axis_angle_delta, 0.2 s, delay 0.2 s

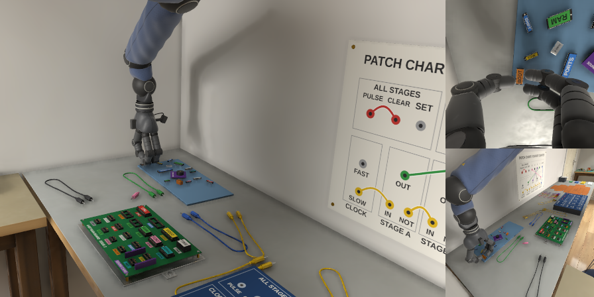R 952 -118 22, 1 0 -100, -67 -74 0, 14, tips 0 -19 158, 15 18 160, -15 17 159. Camera -346 -635 507, 94 18 -30, 20 -98 4

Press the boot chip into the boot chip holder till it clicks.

position: 0.0 0.0 -0.9; rotation: 0.12 0.13 -0.98 0.5; gripper: 1.4; thumb: 0.0 0.0 0.0; index: 0.0 -0.1 -0.1; middle: 0.0 0.0 0.0
